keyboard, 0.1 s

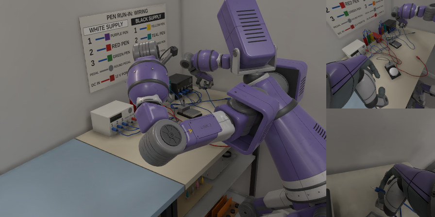R 215 619 1675, 0 99 14, 100 0 3, 0, tips 17 36 106, 20 55 108, 7 45 62, -10 43 55. L 1 404 977, 43 90 -8, 34 -25 -91, 15, tips 17 -26 107, 17 -68 108, 6 -44 74, -10 -40 66. Base. Camera 1456, -2 40 92, 100 5 0

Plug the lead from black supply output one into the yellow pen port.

R> a5 r5 s8 k2 q5 thumb 0 2 -1 index 0 -2 -2 L> x1
